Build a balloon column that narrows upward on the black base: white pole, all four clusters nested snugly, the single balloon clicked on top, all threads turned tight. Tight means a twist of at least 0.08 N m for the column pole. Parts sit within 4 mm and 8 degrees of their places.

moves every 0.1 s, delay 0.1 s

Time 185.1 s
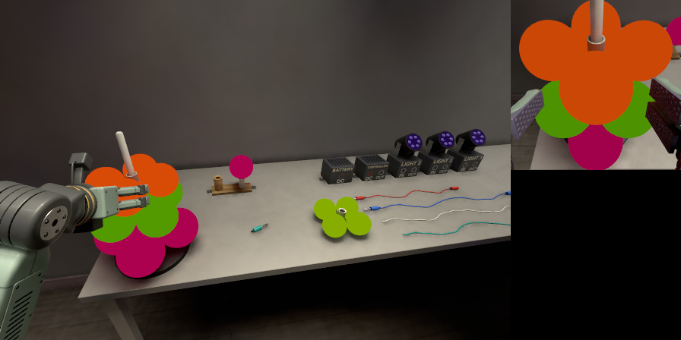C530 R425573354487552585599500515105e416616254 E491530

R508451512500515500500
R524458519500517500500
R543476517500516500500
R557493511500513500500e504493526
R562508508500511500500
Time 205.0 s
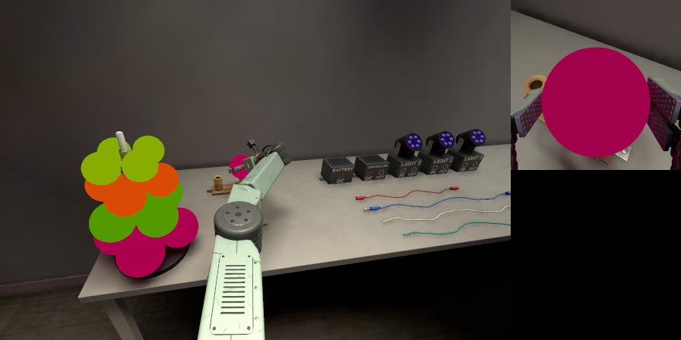C530 R487615463446553566577500563097e493582336 E491530

hold
R500500500
R500495500
R500489500
R500483500
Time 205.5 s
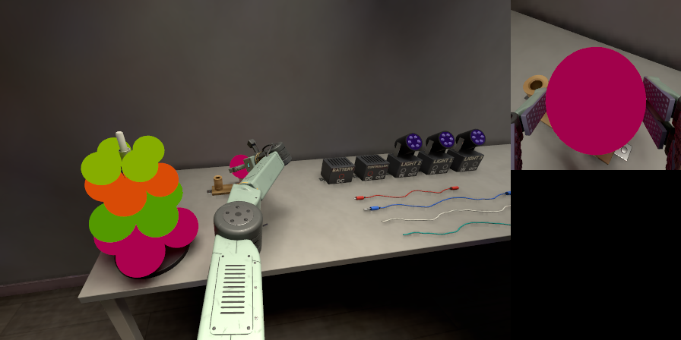C530 R487615463446553566577500563092e493581336 E491530

R500480500
R500474500
R500471500
R500474500
R500480500
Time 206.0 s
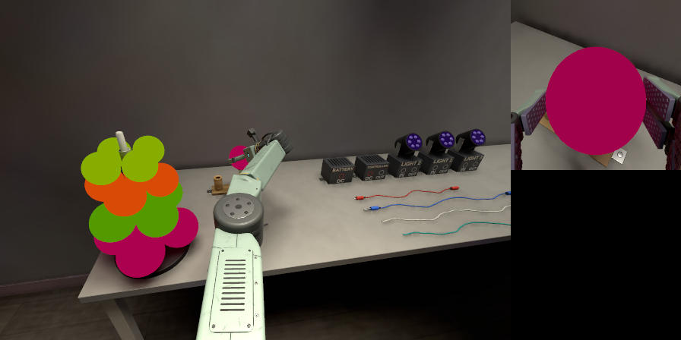C530 R487602463446553566577500563092e494575336 E491530

R500490500
hold
hold
hold
hold
R496494496500501500500
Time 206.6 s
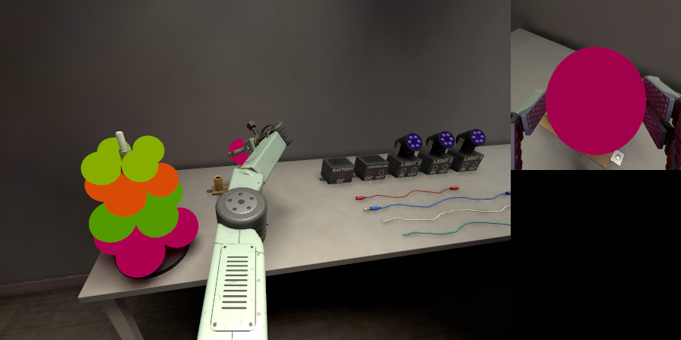C530 R487598463446553566577500563092e495573336 E491530

R492486490500502500500
R483476481501503500500
R479468474501505500500
R474462469500506500500
R473459467500506500500
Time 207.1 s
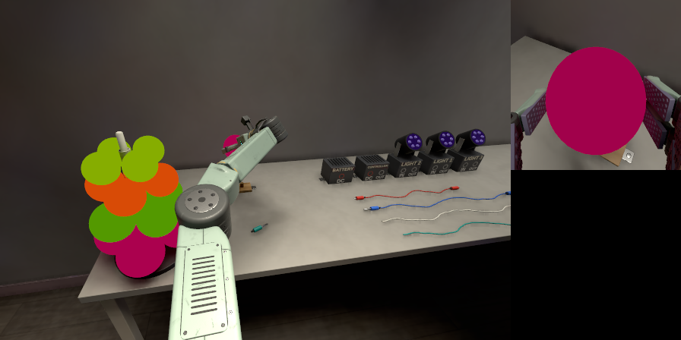C530 R482589456449552569580500560092e475569332 E491530

R472458465500506499500
R471456465500507499500
R471457466500506500500
R472457466500506500500
R472456465500506500500
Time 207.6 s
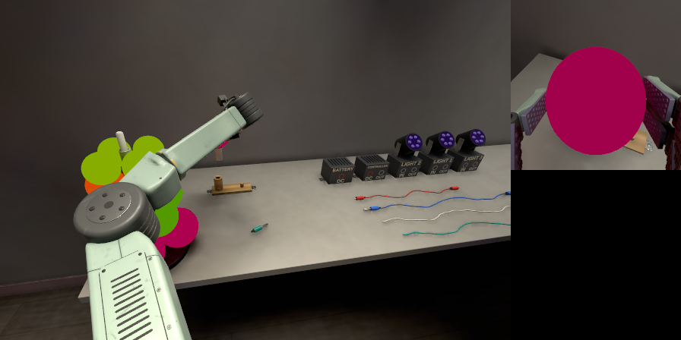C530 R466565436459551575587499549092e444557314 E491530

R472456465500507500500
R472456465500507500500
R472456465500506500500
R472457466500506500500
R472457466500506500500
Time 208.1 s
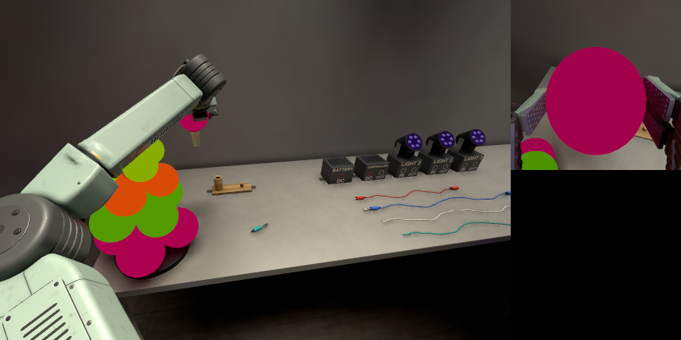C530 R454545420467551579592499539092e433551299 E491530

R471457466500507500500
R472457466500507500500e487493475
R472461466500506500500
R471465464500506500500
R469473462500506500500
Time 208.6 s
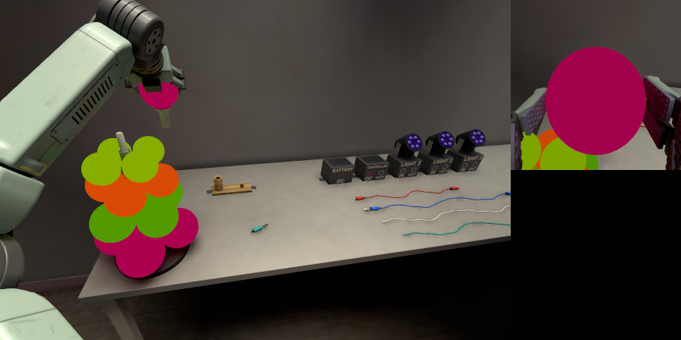C530 R438522400478551583596499527092e423546282 E491530

R469482463500506500500
R469492464500505500500
R472499466500505500500
R481508477
R491513490499501500500
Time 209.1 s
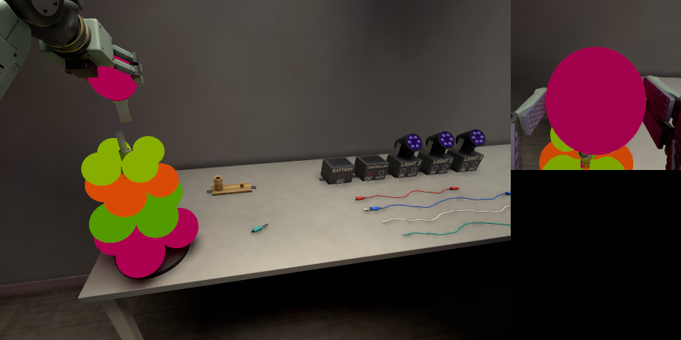C530 R422516381486550585599499517092e416552268 E491530

R498511498
hold
hold
hold
R500502501500501500493
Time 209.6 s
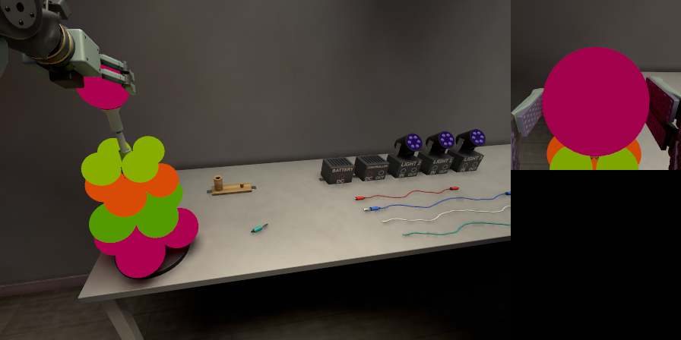C530 R421519380486551585599499517097e415553267 E491530

R500505501
R500506501
R500505501
R500503500
hold
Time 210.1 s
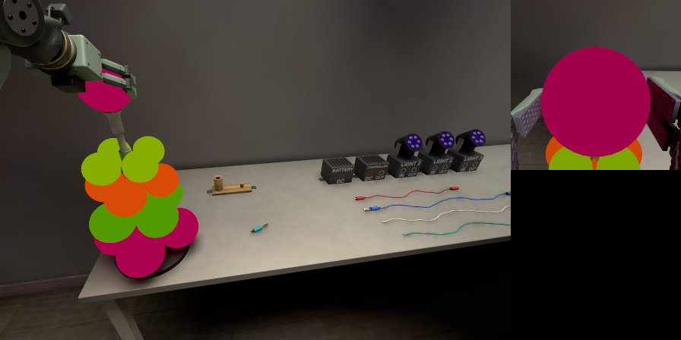C530 R421522380487551585599499516098e415555267 E491530

R500500500
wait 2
R500501500
R500502500
R500503500
R500503500
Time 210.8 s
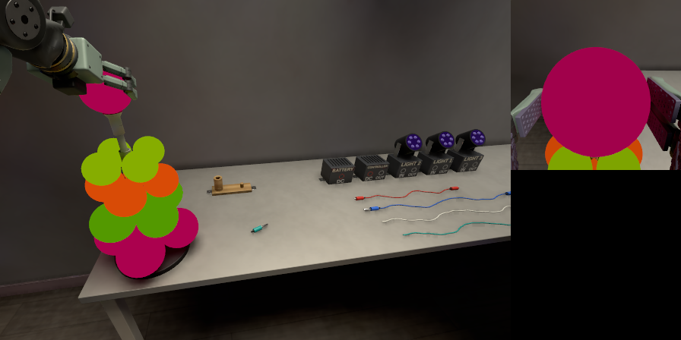C530 R421522380487551585599499516098e414555266 E491530

R500504500
R500504501
R500503500
R500501500
hold
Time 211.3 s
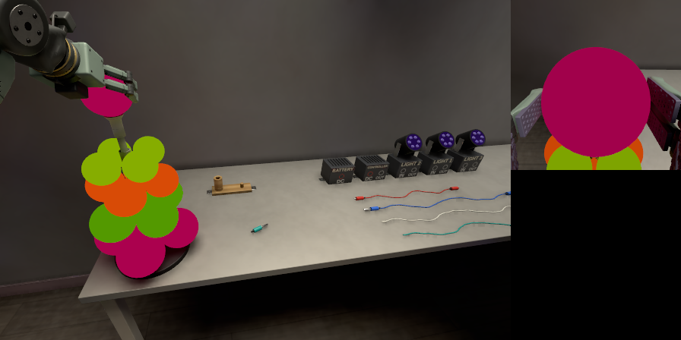C530 R421524380487551585599499516098e414556266 E491530

hold
R500504500
R500508500
R499511501501500500500
R499510502
R499510502
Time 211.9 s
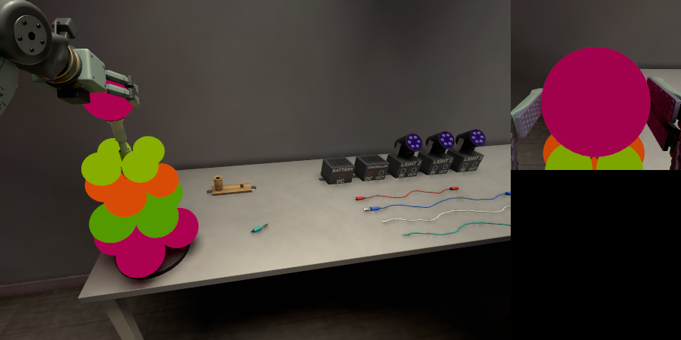C530 R421526380487550585599499516098e413559265 E491530

R499513504
R499517505
R499520506e499509504
Re499509504
R498520506
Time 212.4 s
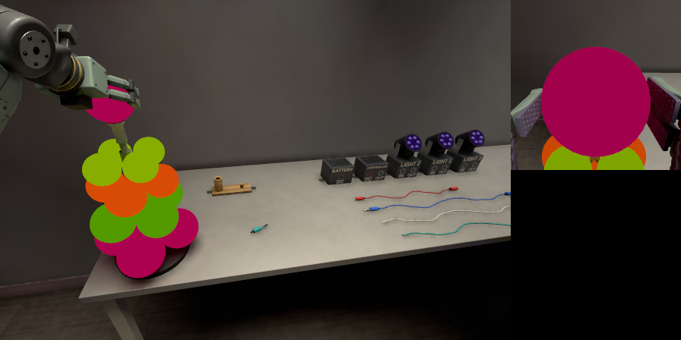C530 R421527381486547587599499516098e412562266 E491530

hold
hold
R498516505
R498513504
R499509503
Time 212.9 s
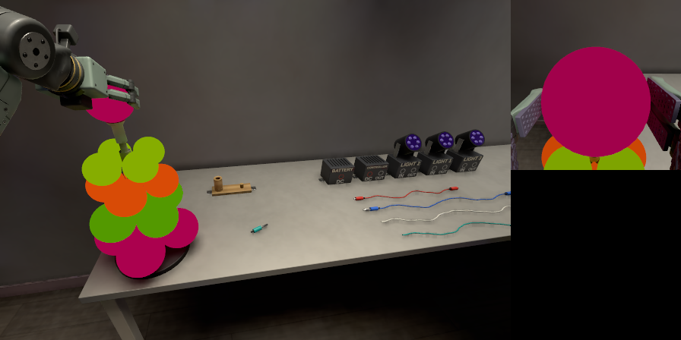C530 R421527381487547587599499516098e412562266 E491530

R499505502
R499502502
R500499501
R500498500
hold
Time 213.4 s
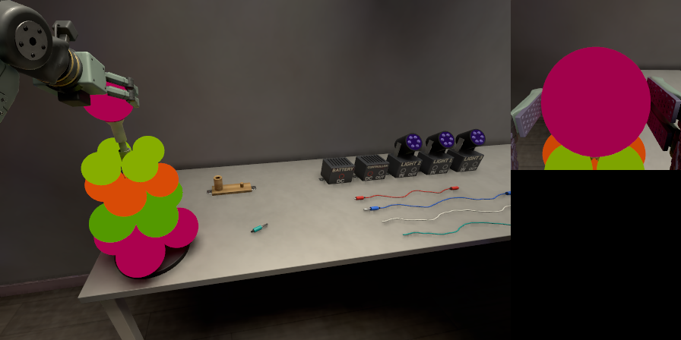C530 R421526380487550585599499516098e413559266 E491530

hold
R500498500500500500516
hold
hold
hold
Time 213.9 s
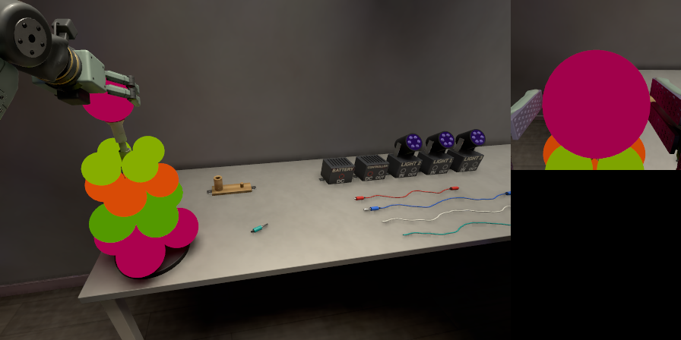C530 R421526380487550585599499516113e413559266 E491530

hold
hold
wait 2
R501496492
R503490482
R503482470
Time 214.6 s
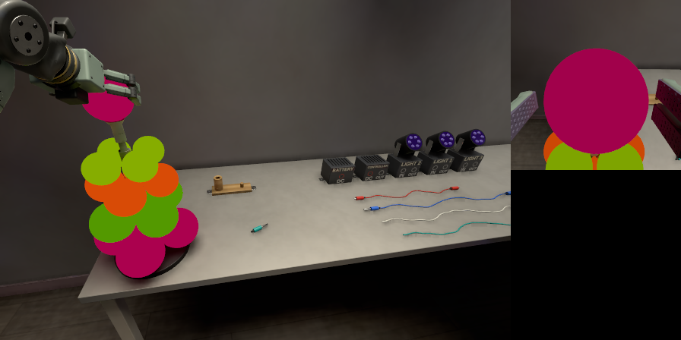C530 R422524377487550585599499516114e413558264 E491530

R500479462
R484482459
R468488461
R456495466
R454499471
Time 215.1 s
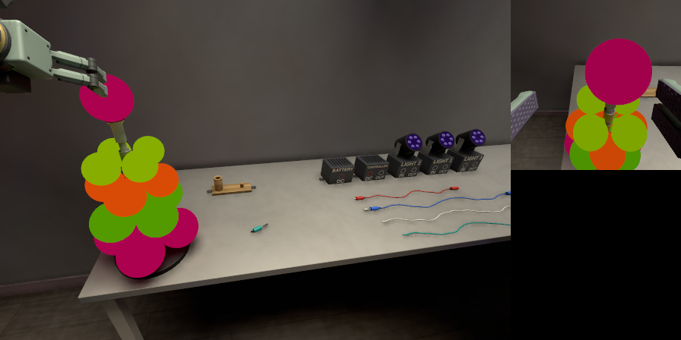C530 R411517357487550585599499516114e411558251 E491530

R463500480
R475500487e499504494
R488500494e499504500
hold
hold
